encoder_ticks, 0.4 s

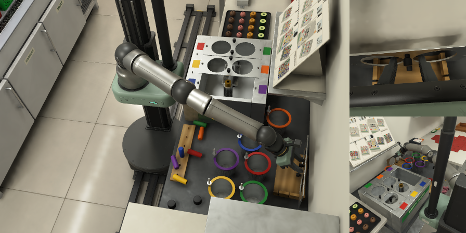R joints -51 80 43 32 -28 36 -23, 393 794 108, 4 67 -75, 100 -6 0, 40. Torso joints 464. Base. Camera 1207 606 1501, -56 -21 -80, -21 97 -11
1462,2958,2534,2410,1729,2462,1789,40,464,0,0,2048

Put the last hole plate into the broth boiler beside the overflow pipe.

1462,2958,2534,2410,1729,2463,1789,0,464,0,0,2048
